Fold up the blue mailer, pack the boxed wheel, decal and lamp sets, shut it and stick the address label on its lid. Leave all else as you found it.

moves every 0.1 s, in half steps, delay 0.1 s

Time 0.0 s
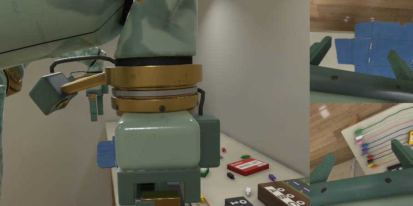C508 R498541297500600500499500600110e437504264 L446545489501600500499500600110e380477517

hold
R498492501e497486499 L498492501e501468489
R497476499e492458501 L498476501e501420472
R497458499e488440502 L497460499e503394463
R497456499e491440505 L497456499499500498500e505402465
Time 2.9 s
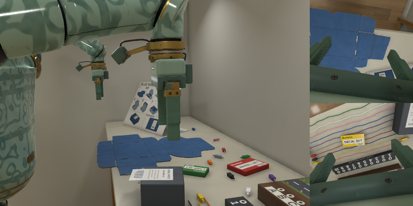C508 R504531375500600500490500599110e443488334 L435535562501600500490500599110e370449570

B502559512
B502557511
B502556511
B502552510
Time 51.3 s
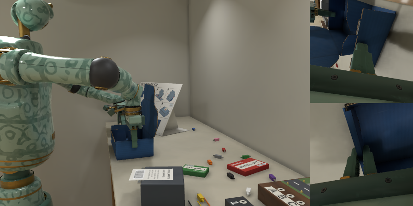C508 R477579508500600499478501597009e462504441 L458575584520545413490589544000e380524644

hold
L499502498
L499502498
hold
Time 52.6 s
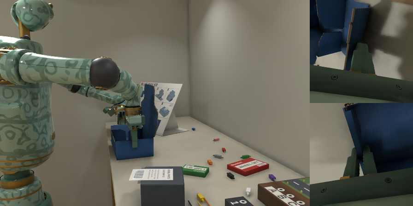C508 R477579508500600499478501597009e462504441 L457584589517565426486576563000e381524644

L503462489498500501500
L504464486496500499500
L503478491
L501492496
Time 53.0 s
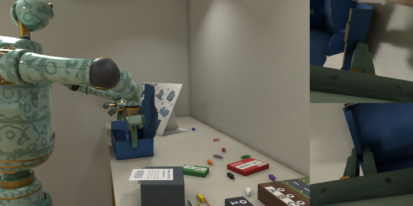C508 R477579509500600500478500598009e462504441 L457577587517565426486576563000e380521645

hold
hold
L505492484507500502530
L510484465516500505540
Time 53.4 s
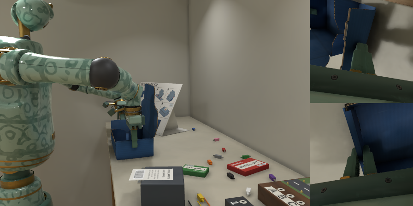C508 R477579509500600500478500598009e462504441 L458576586517565426486576563000e380521645

L513482456516500505540
L512482454511500503530
L512488452
L512492454
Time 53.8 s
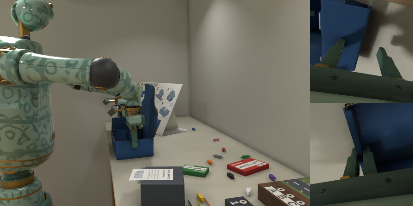C508 R477579509500600500478500598009e462504441 L460572578515573433484569571069e386519644

L507496470
L503500489
hold
hold
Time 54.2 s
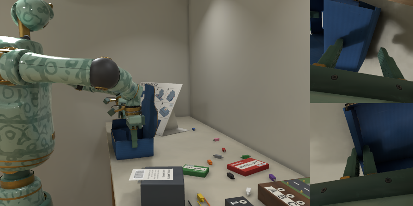C508 R477579509500600500478500598009e462504441 L461571571515573433484568571069e390520642

L504500480
L510500461503500501497
L512500454508500504500
L512502458513502508492
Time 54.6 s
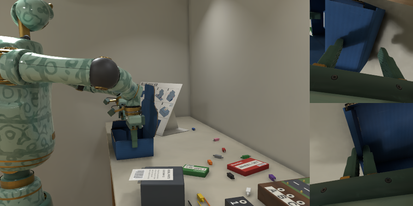C508 R477579509500600500478500598009e462504441 L462571567515573434483568571068e392521641

L509504463524502515500
L506506468534502520500
L493514477545504527500e584462454
L476522485549506532500e584458447
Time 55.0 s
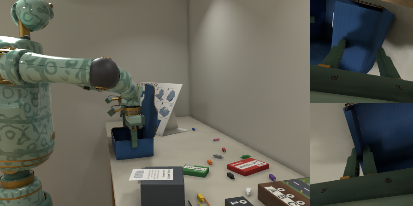C508 R477579509500600500478500598009e462504441 L464572559506585447478553582060e405519634

L469526489545508536500
L468530494539510536496
L470530497532510534500
L469530502523510532490
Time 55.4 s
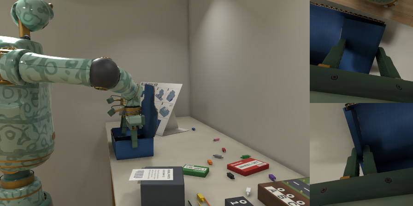C508 R477579509500600500478500598009e462504441 L458578556481596478474517595058e421512622

L470530506510506530500
L473528507502504527484
L481516513501502516500
L489506512500500506486
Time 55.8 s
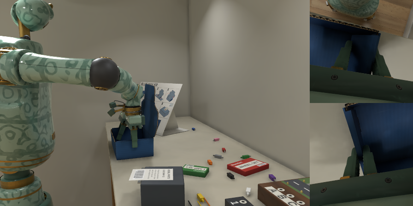C508 R477580509500600500478500597009e462504441 L452584557459591490478501597032e427513614

L496498514
L497496509500500500490
L500496506500500500490
L501496502500500500493
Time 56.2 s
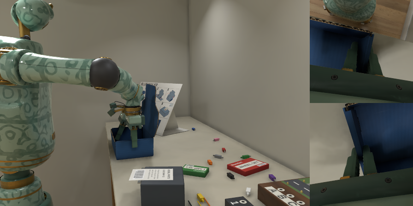C508 R477580509500600500478500598009e462504441 L451584560457590490477501597014e426513615

L501496502502500499493
L500498500502500499495
L499498498500500500495
L501498497500500500495
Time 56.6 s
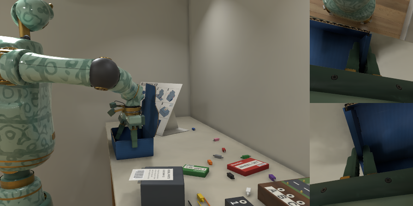C508 R477580509500600500478500598009e462504441 L451584560457590490477500597009e426513615

hold
hold
hold
hold
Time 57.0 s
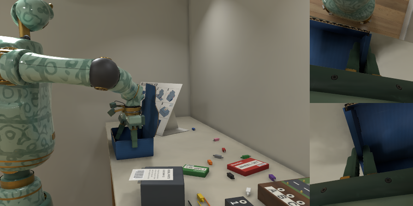C508 R477580509500600500478500598009e462504441 L451584560457590491477499597008e426513615

hold
L501500497
L499510498
L499518498497500499508
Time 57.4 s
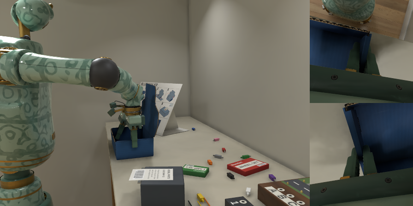C508 R477580509500600500478500598009e462504441 L451584560457590491477499597008e426513615

L499522498
L499528498
L499526498
L497528499
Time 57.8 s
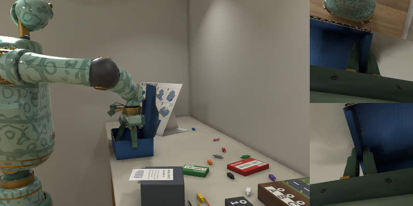C508 R477580509500600500478500598009e462504441 L451586560458590490478500597009e426515615

L497526497
L495526497500500506510
L495522497499500509506
hold
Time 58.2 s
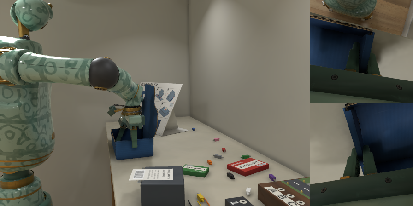C508 R477580509500600500478500598009e462504441 L452588560461591491478500598012e426515615

L493518498
L493514498497500511524
L494498500499500509500
L500476500501500504500
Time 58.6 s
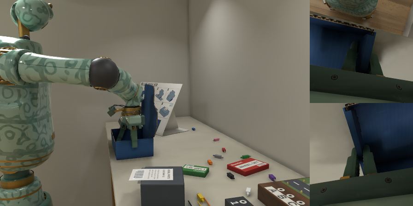C508 R477580509500600500478500598009e462504441 L452588560462592490477501597030e425516615

L518446503506502485500
L536426507509502463500
L545420508513500449500
L549424507513500449494
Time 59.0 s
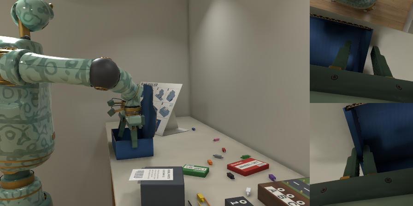C508 R477580509500600500478500598009e462504441 L456578561475597494478500598040e425508619

L536452501508500468500
L520482498503500489467
L508502498
R498504501500500500531 L502512499
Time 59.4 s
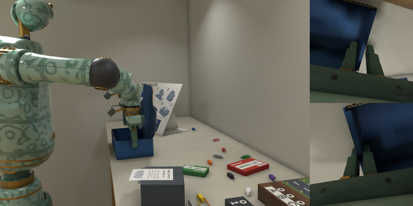C508 R477580509500600500478500598009e462504441 L463567561500600500478500597003e424500621

L498520501
R498498501 L498522501
R498480501 L498522501
R499468498 L500520500
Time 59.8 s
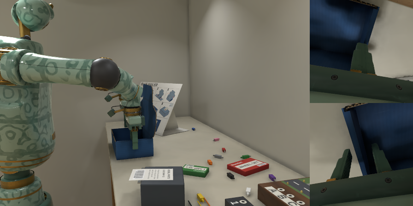C508 R477580509500600500478500598040e462504441 L464571561500600500478500598000e424503621

R499464498 L498518501
R502466499 L498520501
R501466502 L498522501
R501466502
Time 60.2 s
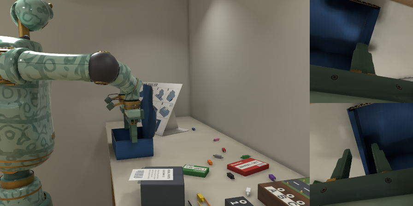C508 R476572509501600500478500598040e462500440 L464572561500600500478500598000e424504621

R503480501
hold
hold
R513480456500500500514 L499494503
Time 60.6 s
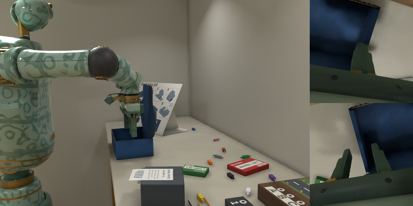C508 R476568509500600500478500598040e462497440 L464572561500600500478500598000e424504620

R526462412499502498528 L496468506
R539464388501506496500 L489450518500504500500
R547476379500510494514 L479450538500508500500
R552484378499510492500 L473462557498510501500
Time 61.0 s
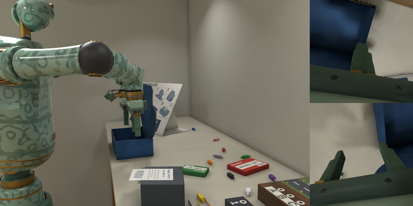C508 R481562493502600500480500598068e458494426 L463566563500600500479500598000e423500623

R555488379501510491514 L467474568500512500500
R556488376501512491500 L466478568501512502500
R554486377499512492514 L466478568501512502500
R554486377499510492500 L464478571501512502500
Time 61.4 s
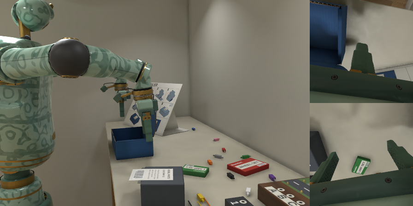C508 R493559466508600501488500599095e448494407 L457560577500600500487500599000e412496634

R550488389499510492500 L467480566500510500500
R530492431 L480488540500506500500
R511498475
L501500502501502502500
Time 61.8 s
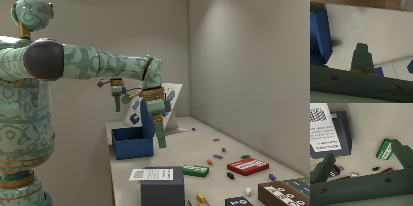C508 R502557444513599501495500600109e440495398 L450556590501600500494500600000e399495642

hold
hold
hold
hold
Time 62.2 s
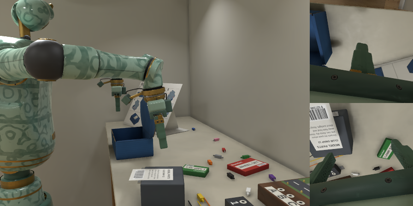C508 R503557443513599500495500600109e440495398 L451556590500600500495500600000e400495642

R498498501
R496498499
hold
hold
hold
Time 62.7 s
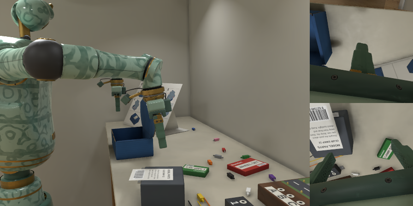C508 R502557443514599500495500600109e440495397 L451556590500600500495500600000e400495642

B501497504
B502488515
B505475530
B508463544
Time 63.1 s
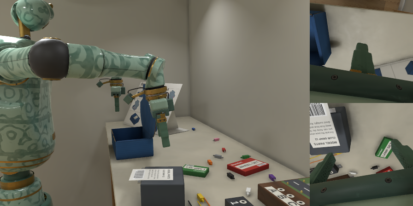C508 R505556445514599501492501600109e443495397 L449556590500600500492500600000e398495640

B510454555
B512448562
B514444568
B514444568
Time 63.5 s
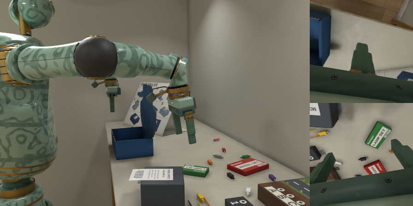C508 R524556453513599503474500597109e468495394 L443556585500600500475500597000e385495628

B512448563
B510454555
B508465542
B505476529
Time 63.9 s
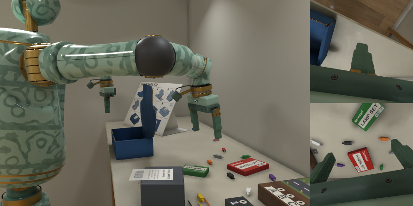C508 R542557464512599505457500590109e498495397 L438556580500600500458500591000e372495610

B502489513
hold
hold
hold
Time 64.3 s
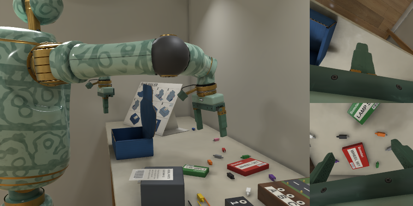C508 R545557467512599506454500589109e507495399 L437556579500600500455500589000e370495605

hold
hold
hold
R533514506503500495500
